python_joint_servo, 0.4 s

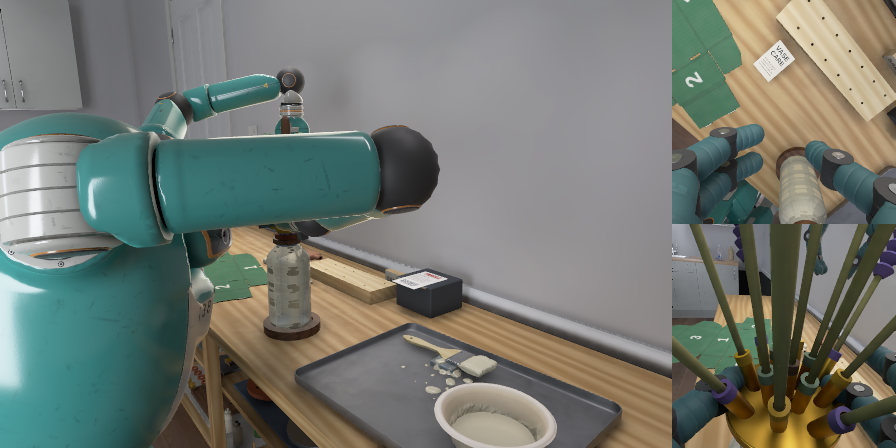R joints 107 26 -92 109 132 12 39, 303 281 258, -12 98 -18, 98 15 15, 71, tips 0 -37 145, 12 67 147, -12 36 148. L joints 95 115 -66 101 -69 102 -12, 352 509 323, -1 0 -100, 92 -40 -1, 30, tips 0 24 146, 12 -22 147, -12 -23 147. Torso joints 454. Base. Camera 211 -711 447, 20 96 -21, 98 -21 -3
right.servo_j([1.868, 0.451, -1.614, 1.899, 2.299, 0.205, 0.679])
right.gripper.move(0.071)
right.move_thumb(0.000, -0.037, 0.145)
right.move_index(0.012, 0.067, 0.147)
right.move_middle(-0.012, 0.036, 0.148)
left.servo_j([1.665, 2.005, -1.156, 1.760, -1.208, 1.772, -0.203])
left.gripper.move(0.030)
left.move_thumb(0.000, 0.024, 0.146)
left.move_index(0.012, -0.022, 0.147)
left.move_middle(-0.012, -0.023, 0.147)
torso.move(0.454)
base.move(0.000, 0.000, 0.000)

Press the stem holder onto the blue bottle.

right.servo_j([1.869, 0.450, -1.615, 1.895, 2.299, 0.198, 0.679])
right.gripper.move(0.098)
right.move_thumb(0.000, -0.059, 0.145)
right.move_index(0.012, 0.074, 0.147)
right.move_middle(-0.012, 0.054, 0.147)
